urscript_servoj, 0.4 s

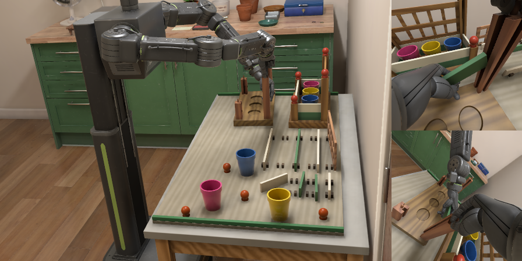R joints 81 -9 -94 55 109 -49 -42, 499 217 237, 2 5 -100, -10 99 5, 1, tips 11 33 103, 18 42 102, 4 52 104, -9 36 47, -19 35 43. L joints 71 69 -111 96 84 -14 47, 485 295 105, -9 -54 -84, -98 -12 18, 0, tips 14 -53 97, 17 -67 108, 4 -32 101, -10 -56 102, -23 -57 92. Torso joints 796. Base. Camera 780 -1673 910, -27 86 -43, 96 26 -10
servoj([1.4174, -0.1529, -1.6418, 0.9565, 1.8999, -0.8626, -0.7360]) # right
rq_move(253) # right
set_thumb([0.011, 0.033, 0.103]) # right
set_index([0.018, 0.042, 0.102]) # right
set_middle([0.004, 0.052, 0.104]) # right
set_ring([-0.009, 0.036, 0.047]) # right
set_little([-0.019, 0.035, 0.043]) # right
servoj([1.2469, 1.2071, -1.9331, 1.6765, 1.4605, -0.2472, 0.8184]) # left
rq_move(255) # left
set_thumb([0.014, -0.053, 0.097]) # left
set_index([0.017, -0.067, 0.108]) # left
set_middle([0.004, -0.032, 0.101]) # left
set_ring([-0.010, -0.056, 0.102]) # left
set_little([-0.023, -0.057, 0.092]) # left
set_torso([0.796])
set_base([0.000, 0.000, 0.0000])

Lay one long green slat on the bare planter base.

servoj([1.4021, -0.1637, -1.6461, 0.9307, 1.9019, -0.8696, -0.7529]) # right
rq_move(255) # right
set_thumb([0.015, 0.051, 0.095]) # right
set_index([0.019, 0.041, 0.101]) # right
set_middle([0.004, 0.041, 0.101]) # right
set_ring([-0.009, 0.037, 0.047]) # right
set_little([-0.018, 0.035, 0.043]) # right
servoj([1.2425, 1.1980, -1.9346, 1.6683, 1.4209, -0.2490, 0.8551]) # left
set_thumb([0.013, -0.058, 0.093]) # left
set_middle([0.004, -0.031, 0.101]) # left
set_torso([0.795])
set_base([0.000, 0.000, 0.0002])
